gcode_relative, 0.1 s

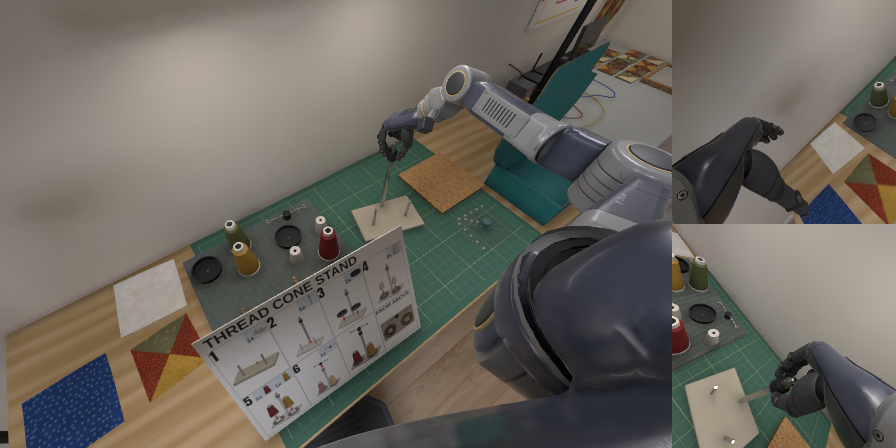R 584 -394 233, 0 0 -100, 85 53 0, 20, tips 15 29 125, 24 64 126, 6 65 126, -10 41 66, -21 39 59. L 443 379 370, 0 0 -100, -100 0 0, 96, tips 15 12 123, 21 -106 124, 4 -106 125, -13 -107 122, -28 -104 102. Base. Head -23 54. Camera 101 -29 735, 54 -23 -81, -39 -92 0

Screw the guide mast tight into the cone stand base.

T1 G91 G1 X-0.6 Y-0.4 Z0.0 A-0.1 B0.3 C-0.4 S4.6
T1 M100 (thumb) 0.0 3.9 -0.9
T1 M100 (index) 0.1 -1.5 0.1
T1 M100 (middle) 0.0 -1.6 -0.2
T1 M100 (ring) 0.0 0.0 -2.0
T1 M100 (little) -0.2 0.0 -2.1
T2 G91 G1 X0.3 Y-0.1 Z-0.1
